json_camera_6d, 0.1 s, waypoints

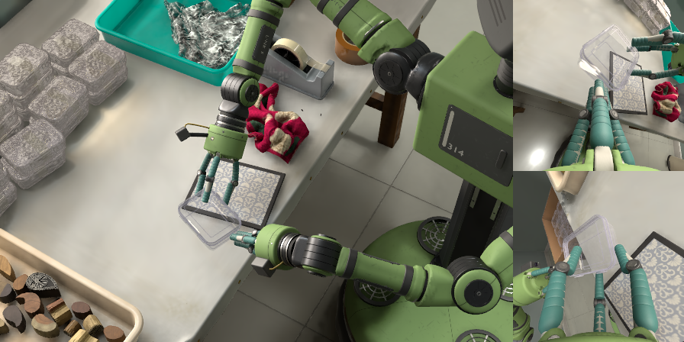R -96 53 1621, -28 96 7, -72 -26 64, 57. L -36 137 1576, -67 -7 73, -14 -96 -23, 6. Camera 1423, -3 -59 -80
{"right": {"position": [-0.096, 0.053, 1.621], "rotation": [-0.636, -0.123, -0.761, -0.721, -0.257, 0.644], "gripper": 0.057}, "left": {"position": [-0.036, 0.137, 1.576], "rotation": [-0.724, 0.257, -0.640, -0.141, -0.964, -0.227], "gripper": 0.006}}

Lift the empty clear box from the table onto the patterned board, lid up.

{"right": {"position": [-0.052, -0.008, 1.657], "rotation": [-0.633, -0.109, -0.766, -0.740, -0.205, 0.641], "gripper": 0.054}, "left": {"position": [-0.003, 0.064, 1.619], "rotation": [-0.710, 0.277, -0.648, -0.160, -0.959, -0.234], "gripper": 0.008}}
